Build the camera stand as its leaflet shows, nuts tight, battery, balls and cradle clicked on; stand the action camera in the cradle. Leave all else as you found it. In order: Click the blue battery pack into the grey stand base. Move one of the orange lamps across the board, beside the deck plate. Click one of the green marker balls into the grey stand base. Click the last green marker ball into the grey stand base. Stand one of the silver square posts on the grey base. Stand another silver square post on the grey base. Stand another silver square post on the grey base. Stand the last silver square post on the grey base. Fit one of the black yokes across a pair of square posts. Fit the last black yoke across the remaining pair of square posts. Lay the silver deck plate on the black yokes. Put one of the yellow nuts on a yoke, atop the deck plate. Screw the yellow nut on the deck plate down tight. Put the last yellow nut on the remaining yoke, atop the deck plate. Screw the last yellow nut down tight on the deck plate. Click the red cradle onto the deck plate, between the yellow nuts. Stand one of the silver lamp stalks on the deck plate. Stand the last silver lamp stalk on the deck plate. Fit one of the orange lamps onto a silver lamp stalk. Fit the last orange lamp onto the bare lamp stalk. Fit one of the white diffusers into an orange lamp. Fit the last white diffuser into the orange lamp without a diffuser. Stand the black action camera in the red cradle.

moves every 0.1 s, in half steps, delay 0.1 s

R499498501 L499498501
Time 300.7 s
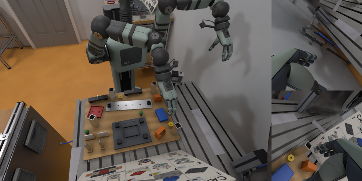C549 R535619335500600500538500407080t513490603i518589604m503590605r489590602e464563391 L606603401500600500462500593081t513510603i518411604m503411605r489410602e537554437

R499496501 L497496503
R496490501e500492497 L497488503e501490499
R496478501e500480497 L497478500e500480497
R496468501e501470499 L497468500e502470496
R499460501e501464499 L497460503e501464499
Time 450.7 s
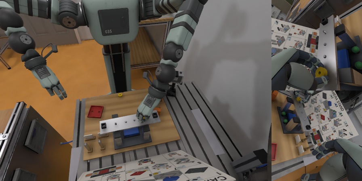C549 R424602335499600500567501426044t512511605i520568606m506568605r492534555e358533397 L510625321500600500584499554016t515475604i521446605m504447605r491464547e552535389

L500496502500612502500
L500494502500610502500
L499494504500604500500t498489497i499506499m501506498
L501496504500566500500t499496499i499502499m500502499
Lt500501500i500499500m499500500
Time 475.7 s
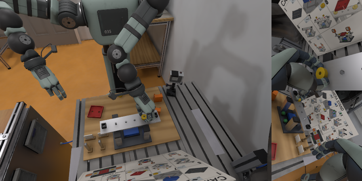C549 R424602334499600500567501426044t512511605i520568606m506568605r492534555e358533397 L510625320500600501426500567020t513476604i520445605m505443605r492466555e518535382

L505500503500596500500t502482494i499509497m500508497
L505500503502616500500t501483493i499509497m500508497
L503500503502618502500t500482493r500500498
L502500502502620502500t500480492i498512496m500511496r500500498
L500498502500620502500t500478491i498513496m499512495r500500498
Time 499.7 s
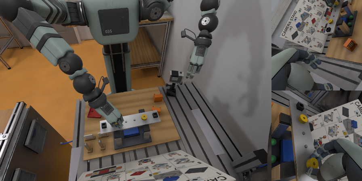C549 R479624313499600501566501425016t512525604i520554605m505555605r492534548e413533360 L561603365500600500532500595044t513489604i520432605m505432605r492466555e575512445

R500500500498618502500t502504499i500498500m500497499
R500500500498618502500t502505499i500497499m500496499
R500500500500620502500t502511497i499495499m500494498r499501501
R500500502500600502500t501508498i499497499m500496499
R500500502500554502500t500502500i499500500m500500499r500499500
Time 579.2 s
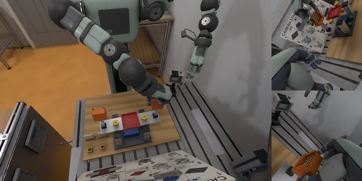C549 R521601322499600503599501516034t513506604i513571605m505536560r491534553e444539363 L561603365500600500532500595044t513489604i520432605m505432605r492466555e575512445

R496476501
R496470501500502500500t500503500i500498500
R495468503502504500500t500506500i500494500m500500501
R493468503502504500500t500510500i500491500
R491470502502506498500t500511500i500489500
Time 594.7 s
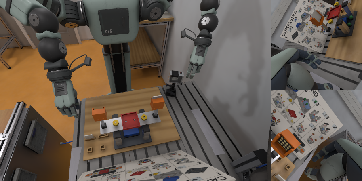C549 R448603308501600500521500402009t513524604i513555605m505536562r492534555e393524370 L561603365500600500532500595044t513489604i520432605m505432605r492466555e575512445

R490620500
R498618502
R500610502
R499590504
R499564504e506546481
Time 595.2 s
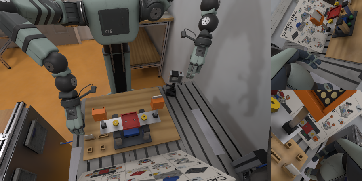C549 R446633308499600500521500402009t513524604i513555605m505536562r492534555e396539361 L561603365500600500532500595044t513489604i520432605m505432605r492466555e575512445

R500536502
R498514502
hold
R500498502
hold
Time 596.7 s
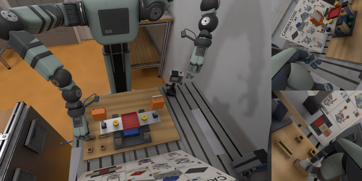C549 R447644308501600500523500403000t513530604i513547606m505536562r492534555e397547358 L561603365500600500532500595044t513489604i520432605m505432605r492466555e575512445

Rt500504500i501494500
Rt500504500
Rt500501500i500498500
R500500502t500505498i500494498m500500499
Rt500509497i501490496m500500498r500500498
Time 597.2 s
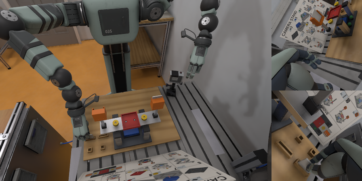C549 R447644308501600500523500403000t513532605i514545606m505536562r492534555e397547358 L561603365500600500532500595044t513489604i520432605m505432605r492466555e575512445

Rt501511496i502488495m500500497
Rt501511496r500500497
Rt501512496i502489496m500500497
Rr500500498
R499496504m500500497r500500498
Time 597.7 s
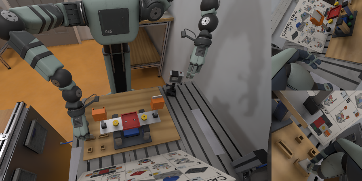C549 R447644308501600500523500403000t513533604i514544606m505536558r492534552e397547358 L561603365500600500532500595044t513489604i520432605m505432605r492466555e575512445

R500490502
R498482502i502488495m500500497r500500498
R498476502
R498472502m500500498r500501498
R500468502
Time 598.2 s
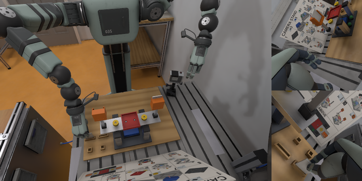C549 R447640308501600500523500403000t513533604i514544605m505536554r492534549e396544360 L561603365500600500532500595044t513489604i520432605m505432605r492466555e575512445

R500460502
R500450502t502511496m500501499r500501499
R500422502
R498394502
R496380501502500492500e467450538
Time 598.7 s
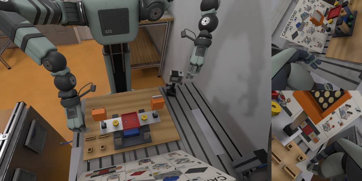C549 R447621308501600500523499403000t513533604i514544605m505537553r492535548e393532365 L561603365500600500532500595044t513489604i520432605m505432605r492466555e575512445

R495378503506500483500r500501499
R498380502507502475500
R503386503506502471500
R519406508506502473500
R534428512505502477500
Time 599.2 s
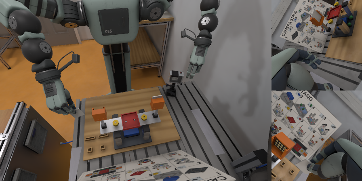C549 R450589310526597505521500402000t513533604i514544605m505537553r492536547e382524376 L561603365500600500532500595044t513489604i520432605m505432605r492466555e575512445

R550452515504502480500
R559472519503502484500
R553488520503500488500
R538498514502500492500
R520506511
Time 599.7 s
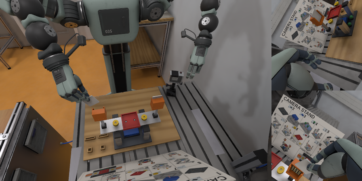C549 R463583313536593507520500402000t513533604i514544605m505537553r492536547e386522375 L561603365500600500532500595044t513489604i520432605m505432605r492466555e575512445

R507510506
hold
R498502502
hold
hold
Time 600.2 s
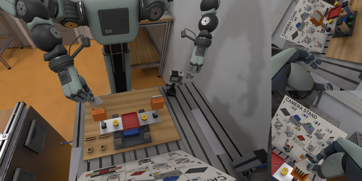C549 R464585314537593507520500402000t513533604i514544605m505537553r492536547e387523374 L561603365500600500532500595044t513489604i520432605m505432605r492466555e575512445

hold
R500500502498506500500
R500504502497514497500e503506495
R499504504495516497500
R497506503496516499500
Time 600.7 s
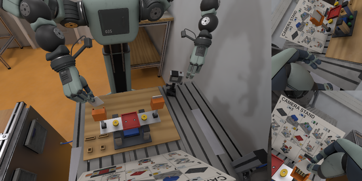C549 R465586314538592502512498401000t513533604i514544605m505537553r492536547e387523374 L561603365500600500532500595044t513489604i520432605m505432605r492466555e575512445

R500506502498510500500
R500508502
R498508502
R498506500
R499504496
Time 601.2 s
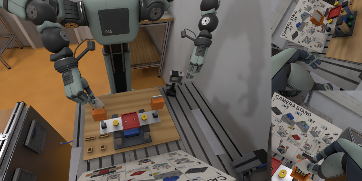C549 R465588313538592500508497400000t513533604i514544605m505537553r492536547e388523373 L561603365500600500532500595044t513489604i520432605m505432605r492466555e575512445

R499500494
R497498495
R492498498
R490500500
R489498502500502502500t503512496i502489496
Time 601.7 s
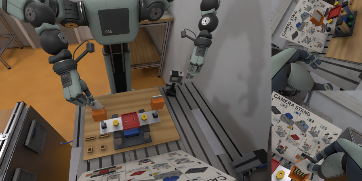C549 R463588312538592500508497400000t513533604i514544605m505537553r492536547e387524373 L561603365500600500532500595044t513489604i520432605m505432605r492466555e575512445

R497498503498506510500
R507498506496510520500
R513498505494510527500
R515500505496508528500
R513502505496506526500
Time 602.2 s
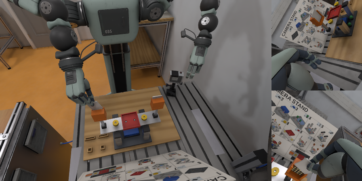C549 R465588312521598495501495400000t513533604i514544606m505537553r492536547e400517373 L561603365500600500532500595044t513489604i520432605m505432605r492466555e575512445

R509502504497502524500
R507502504498496520500
R505506505498492518500
R503508505497492514500
R503510505498492508500
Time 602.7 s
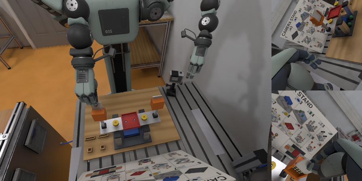C549 R467590313503600493506492400000t513533604i514544606m505537553r492536547e412514373 L561603365500600500532500595044t513489604i520432605m505432605r492466555e575512445

R501510504500492502500
R497510503500494500500
R496510501500496500500
R498508502500496500500
R500508502500494500500
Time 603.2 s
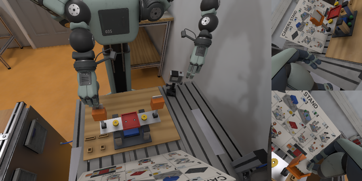C549 R467593313502600493511493401000t514533604i514544606m505537553r492536547e411515372 L561603365500600500532500595044t513489604i520432605m505432605r492466555e575512445

R500510502500494500500
R498510502500494498500
R498508502
R498506502500498500500
hold
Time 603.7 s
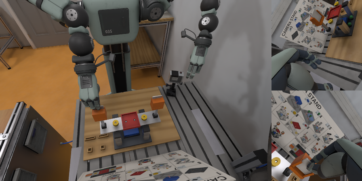C549 R468595313502600493516493401000t514533604i514544606m505537553r492536547e410517371 L561603365500600500532500595044t513489604i520432605m505432605r492466555e575512445

hold
Rt502509497 L493500513500510500500e478480487
Rt501504498i501495498 L488502526500524500500t500504500i500496500m500496500e468472485
Rt500500499i500501500 L485504532500544500500t500507500i500493500m500492500e488490489
Rt500499500 L485506532500560500500t500510500i500490500m500490500e508508490
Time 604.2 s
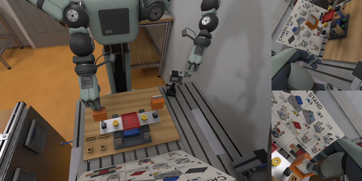C549 R467596313502600493516493402000t513532604i514545606m505537553r492536547e410517371 L559604369500600500549500587051t513492604i520429606m505429605r492466555e571509444

Ri500501500 L488508528500568500500t500511500i500489500m500489500e512512482
R498496502t500499500i500501500 L488508526502570500500t500512500i500489500m500489501e508512473
R489478506500498500500t500499500i499502500 L489508524502570500500t500512499m500489501e502510464
R472462514500494500500t500495500i499506500m500500501r500499501 L487508524500568500500i500493499m500492500
R436462529502482500500t500494500i499507499m500499504r500499504e414494528 L486508526500568500500
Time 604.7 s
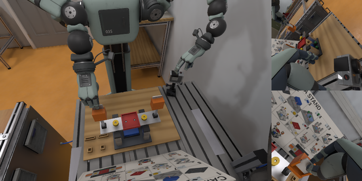C549 R464590315502600493520493402002t513529604i513549606m505537554r492536547e406515373 L557607376500600499594500533081t513510604i520413605m505412606r492466555e572511437

R402472544504468501500t500499500i500501500r500497505e368510541 L486510528500568500500
R386484553506458501500t500498500i500502500m500498504r500498506e351528554 L484512525500564500500m500499500
R386496555505454503500t499495500i499504500m500498504r500499505e358548561 L487514524500556500500
R390508554505454503500t499491500i499508499m500499503e371568564 L492520519502538500500
R397520551505456503500t499489500i499511500e390580562 L496522511502520500500
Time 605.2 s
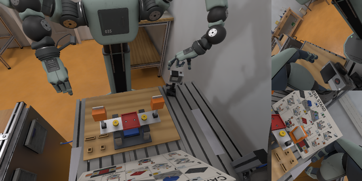C549 R436588328502600498553497415009t513523604i513555605m505535560r492534554e368525389 L554610382499600500599501487081t512510603i520413605m505410605r492466555e567511424

R419542542503466503500t500488500i500512500m500501501r500500501e420580546 L499514506500508500500
R444562531503478503500t500490500i500510500m500501501e449572526
R470558518502490502500t500494500m500501502
R488542508m500501502
R500522502
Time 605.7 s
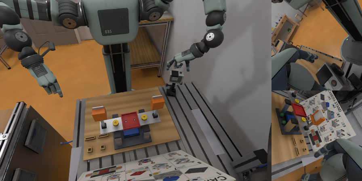C549 R423602334501600500567499426028t512511604i513568605m505536562r492534555e355541396 L554612382499600500599501483081t512510603i520413605m505410605r492466555e566511422

hold
hold
hold
hold
hold
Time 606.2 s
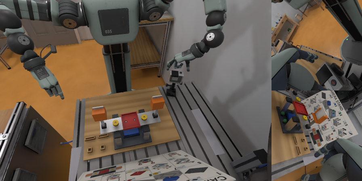C549 R423603334500600500567500426029t512510604i513568605m505537562r492534555e355541396 L554612382499600500599501483081t512510603i520413605m505410605r492466555e566511422

L502500502
L503500503
hold
hold
hold
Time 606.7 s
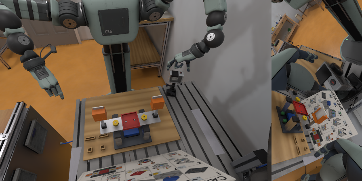C549 R423603334500600500567500426029t512510604i513568605m505537562r492534555e355541396 L554612382499600500599501483081t512510603i520413605m505410605r492466555e566511422

L498510502
L496522501
L496532501498500498500
L498536502498498498500t500499500i500502500m500502500
L498530502t500495501i500505500m500505500
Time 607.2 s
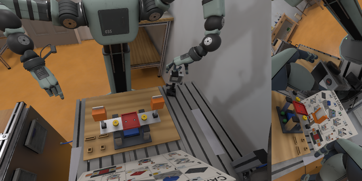C549 R423603334500600500567500426029t512510604i513568605m505537562r492534555e355541396 L553619382501600500599499484081t513510603i520413605m505411605r492466555e567514418

L500518502t500492501i500508500m500509500
L502508502t500490501i500503500m500510500
Lt500489500i500494498m500511500
L500500502t500494501m500511500
Li500501500m500502500
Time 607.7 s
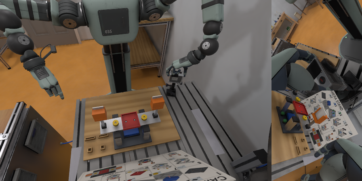C549 R423603334500600500567500426029t512510604i513568605m505537562r492534555e355541396 L553622382501600499599499484070t513501604i520414605m505421605r492466555e568516417

Lt500484501i499510502m500507500r500500498
Lt501471499i499516502m500511499
Lt501469497i499514501m500514498r500500498
Lm500515498r500500498
Lr500500498
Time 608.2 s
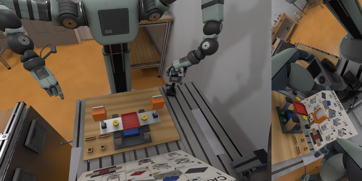C549 R423603334500600500567500426029t512510604i513568605m505537562r492534555e355541396 L553622382501600499599499484065t513498605i519421606m505422605r492466553e567516417

Lr500500498
Lr500500498
hold
Lr500500498
L500496502
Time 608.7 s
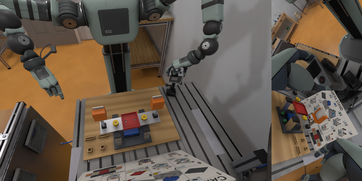C549 R423603334500600500567500426029t512510604i513568605m505537562r492534555e355541396 L553622382501600499599499484065t513498605i519421606m505422605r492466550e567516417

L498482502r500499498
L493464496
L472444480500496500500
L449432462500492500500r500499499
L432432446500490500500
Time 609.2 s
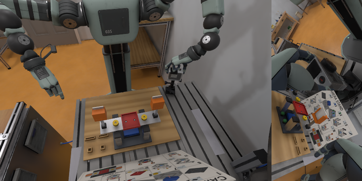C549 R423603334500600500567500426029t512510604i513568605m505537562r492534555e355541396 L547611377501600499599499487065t513498605i519421606m505422605r492465548e565511421

L423436432500486500500
L420440425500484500500
L420442423500484500500
L420444423498482502500
L422446424498482502500
